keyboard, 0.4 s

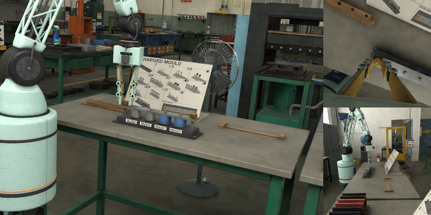R -133 376 1700, 0 100 0, 98 0 -19, 32. Base. Camera 481, 2 23 97, 100 -8 0

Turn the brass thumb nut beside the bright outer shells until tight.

> e7 x9
